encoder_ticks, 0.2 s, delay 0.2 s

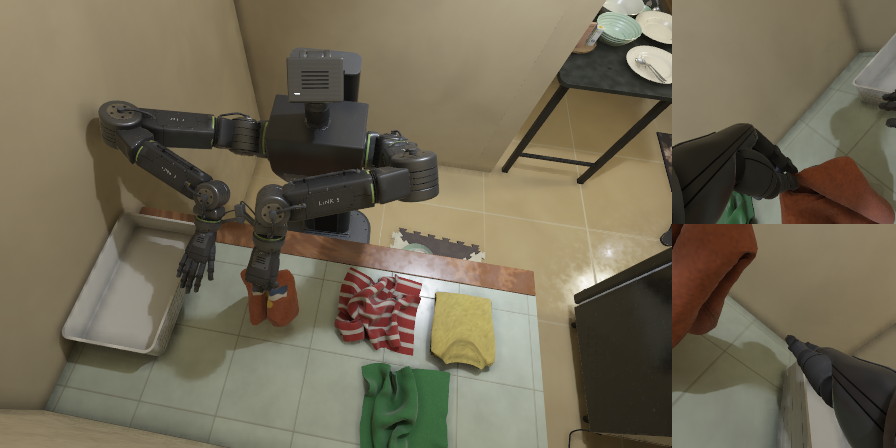R joints 147 63 -137 143 59 -73 93, 439 -240 984, 19 -3 -98, 96 -19 19, 25, tips 47 87 62, 23 120 82, 4 129 86, -15 121 82, -33 103 72. L joints 135 11 -105 90 99 -71 68, 500 -67 1117, 0 1 -100, -98 18 0, 0, tips 13 -34 105, 19 -44 106, 3 -43 106, -11 -38 103, -24 -40 91. Torso joints 619. Base. Camera 751 113 1909, -46 -4 -89, -12 99 2
3719,2768,494,3673,2723,1222,3102,25,47,87,62,23,120,82,4,129,86,-15,121,82,-33,103,72,3579,2170,857,3069,3178,1242,2826,0,13,-34,105,19,-44,106,3,-43,106,-11,-38,103,-24,-40,91,619,0,0,2048

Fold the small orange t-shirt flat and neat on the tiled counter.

3724,2785,488,3675,2718,1223,3090,25,47,87,62,23,120,82,4,128,86,-15,121,83,-33,103,72,3580,2158,858,3060,3179,1239,2826,1,17,-68,85,15,-23,96,4,-32,100,-11,-39,102,-24,-40,91,619,4,45,2048
